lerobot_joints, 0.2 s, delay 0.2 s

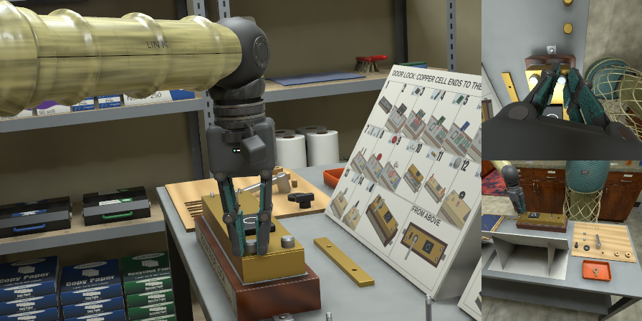R joints 102 72 75 120 -89 -85 151, 614 -381 103, 0 0 -100, -97 24 0, 18. Torso joints 644. Camera 509 -1206 381, 12 97 -21, 99 -14 -8
{"j1.pos": 102.4, "j2.pos": 72.2, "j3.pos": 74.9, "j4.pos": 119.9, "j5.pos": -88.6, "j6.pos": -85.2, "j7.pos": 151.1, "grip.pos": 16, "t1.pos": 644.1}

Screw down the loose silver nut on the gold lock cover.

{"j1.pos": 101.5, "j2.pos": 72.3, "j3.pos": 75.8, "j4.pos": 119.8, "j5.pos": -88.8, "j6.pos": -85.3, "j7.pos": 118.0, "grip.pos": 25, "t1.pos": 645.3}
